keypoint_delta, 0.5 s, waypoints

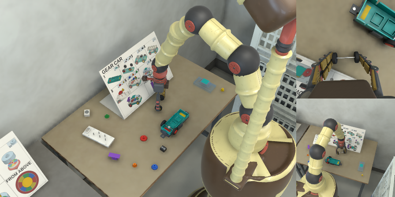R 45 1419 1218, 1 100 0, -19 0 -98, 88. Base. Camera 1446, -1 75 66, 100 1 0

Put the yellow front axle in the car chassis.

R510453492494500490507500510 B500500500
